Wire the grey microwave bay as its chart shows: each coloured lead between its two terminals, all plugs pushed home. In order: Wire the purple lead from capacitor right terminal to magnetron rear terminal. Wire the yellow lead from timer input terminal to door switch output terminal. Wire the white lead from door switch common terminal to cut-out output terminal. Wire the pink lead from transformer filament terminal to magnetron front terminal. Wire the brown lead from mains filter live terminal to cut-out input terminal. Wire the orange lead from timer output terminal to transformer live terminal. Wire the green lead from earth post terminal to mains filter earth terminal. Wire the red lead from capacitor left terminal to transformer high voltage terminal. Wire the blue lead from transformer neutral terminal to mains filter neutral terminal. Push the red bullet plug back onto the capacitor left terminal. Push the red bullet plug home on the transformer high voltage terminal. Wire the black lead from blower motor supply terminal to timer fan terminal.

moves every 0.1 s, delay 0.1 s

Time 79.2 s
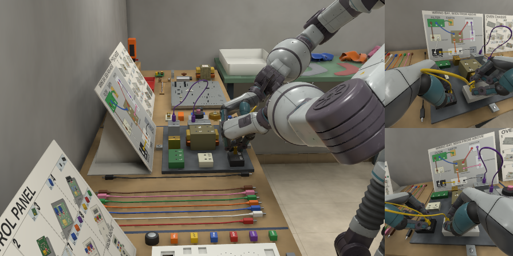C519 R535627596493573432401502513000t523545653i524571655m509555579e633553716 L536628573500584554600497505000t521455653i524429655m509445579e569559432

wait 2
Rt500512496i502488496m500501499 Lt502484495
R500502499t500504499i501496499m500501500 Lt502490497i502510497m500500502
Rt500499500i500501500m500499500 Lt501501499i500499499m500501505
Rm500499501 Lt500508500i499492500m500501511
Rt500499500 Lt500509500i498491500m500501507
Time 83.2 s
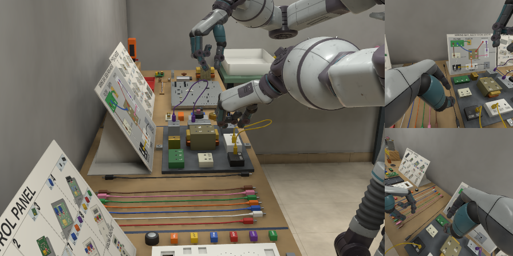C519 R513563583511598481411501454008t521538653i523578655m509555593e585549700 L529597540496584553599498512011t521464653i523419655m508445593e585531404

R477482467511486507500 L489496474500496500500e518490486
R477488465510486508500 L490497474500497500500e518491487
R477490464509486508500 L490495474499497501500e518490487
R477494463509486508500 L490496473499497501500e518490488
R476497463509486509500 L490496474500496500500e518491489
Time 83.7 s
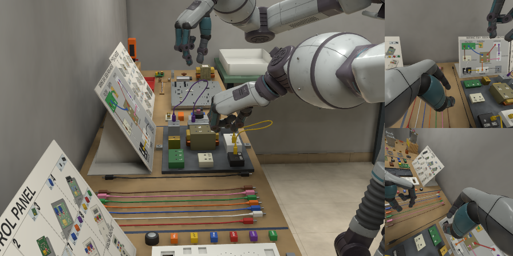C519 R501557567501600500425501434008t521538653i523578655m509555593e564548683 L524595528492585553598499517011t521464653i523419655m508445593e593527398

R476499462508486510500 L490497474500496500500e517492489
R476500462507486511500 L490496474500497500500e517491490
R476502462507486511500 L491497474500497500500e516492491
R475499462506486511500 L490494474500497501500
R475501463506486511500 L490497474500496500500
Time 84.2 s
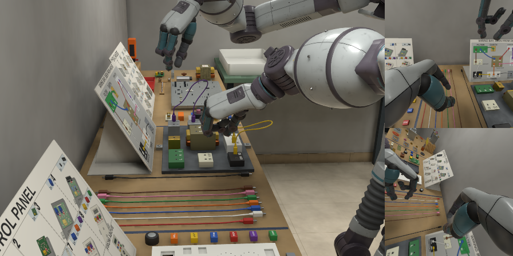C519 R487556547482597513444501417008t521538653i523578655m509555593e548546663 L518593514488585552597499523011t521464653i523419655m508445593e602522393

R475500463505486512500 L490496474500496500500
R476501464504486512500 L490496474499497501500
R476501464503486512500e489494475 L490496474499497501500
R476502464503486513500 L490496474500496500500
R475500464502486513500 L490496474500496500500
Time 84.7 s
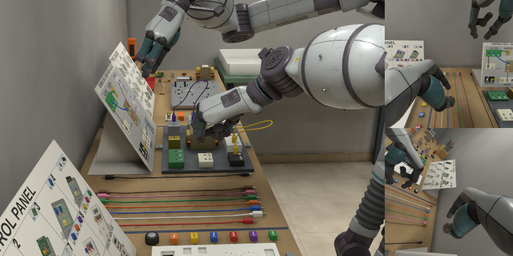C519 R473556528459590514467500405008t521538653i523578655m509555593e539543647 L513591500485585551596500530011t521464653i523419655m508445593e611519389

R475503464501486513500 L490497474500497500500
R475502464501485513500 L490496475500497501500
R475501465500485513500 L490496474499496501500
R476501466499486513500 L490496475500496500500e509492496
R479502471499488511500 L491496478500497500500
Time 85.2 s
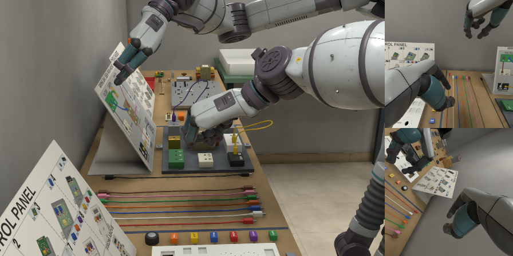C519 R457556506435576502496499400008t521538653i523578655m509555593e534541631 L507589485481585550593500536011t521464653i523419655m508445593e618515386

R482502478499491509500 L493497482
R489500488499494506500 L497498490499499500500
R497501497 L499500497
hold
hold
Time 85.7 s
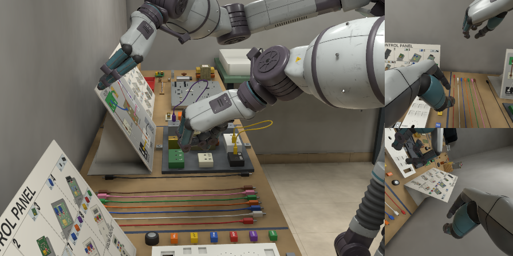C519 R452556499429570496505499400008t521538653i523578655m509555593e533541627 L505589480480585549592500538011t521464653i523419655m508445593e620514385

R500500500
hold
hold
R500501499
hold
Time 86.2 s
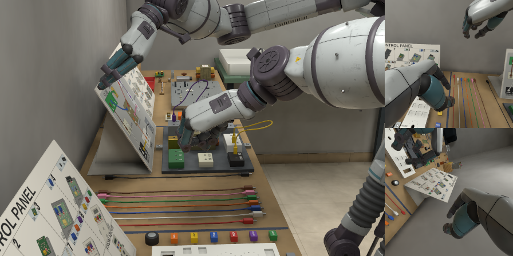C519 R452556499429570495505499400008t521538653i523578655m509555593e533541627 L505589480480585549592500538011t521464653i523419655m508445593e620514385

hold
hold
hold
B499505500
B498512500
B498518500
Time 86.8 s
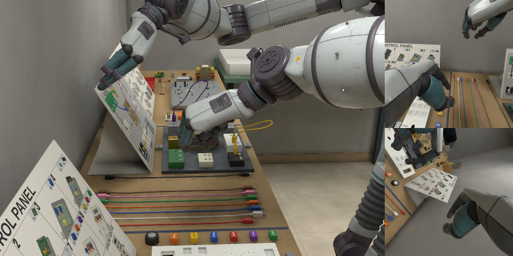C519 R452556498429570495505498400008t521538653i523578655m509555593e534542625 L505588479480585548592500538011t521464653i523419655m508445593e620514383

B498519500
B498514500
hold
L499499505500500500500
L499498506
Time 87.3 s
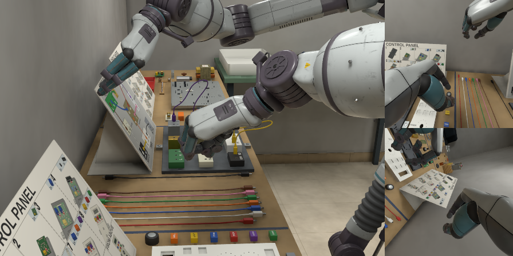C519 R454556490429570496505499400008t521538653i523578655m509555593e535542619 L506589471480585549592500538011t521464653i523419655m508445593e622514377

hold
hold
hold
hold
hold
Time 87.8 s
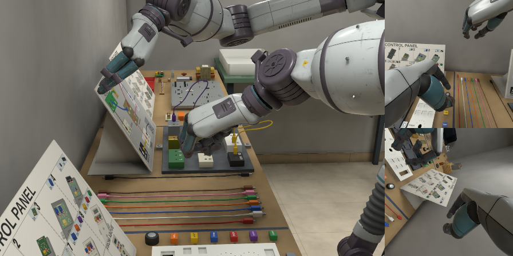C519 R454556491429570495505499400008t521538653i523578655m509555593e535542619 L506589472480585549592500538011t521464653i523419655m508445593e622514378

hold
hold
R500513499
R500528499
R500543500
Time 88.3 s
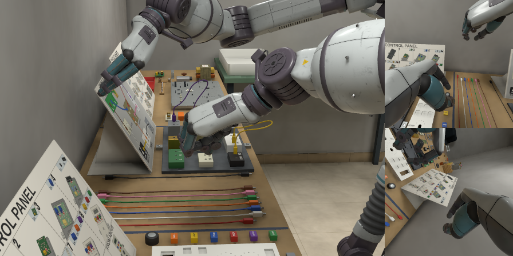C519 R454560491429570495505499400008t521538653i523578655m509555593e535542619 L506588473480585549592500538011t521464653i523419655m508445593e622514378

R499548501
R500552501
R500553501 L500500501
R500553500500500500500
R500553500
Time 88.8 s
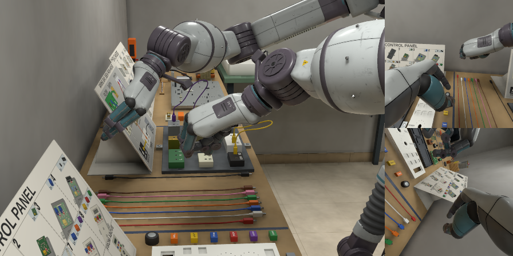C519 R453589492429571496505499400008t521538653i523578655m509555593e541558619 L506589473480585549592500538011t521464653i523419655m508445593e621514378

R500553500
R500553500
R498553500
R496551501e508515492 L501500501
R495544500
